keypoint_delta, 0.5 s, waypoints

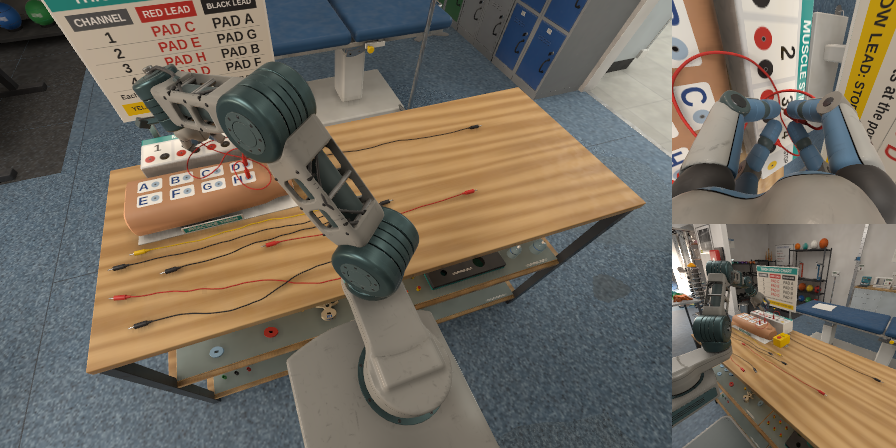R -343 537 658, -17 80 57, 50 -43 75, 19, tips 0 -19 156, 18 0 156, 0 19 156, -17 0 156. Base. Head -18 56. Camera 1526, 0 83 56, 100 0 0

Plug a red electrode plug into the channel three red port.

R499527494497496506493500499t500500500i498500499m500499499r500500500 B500500500 E501500
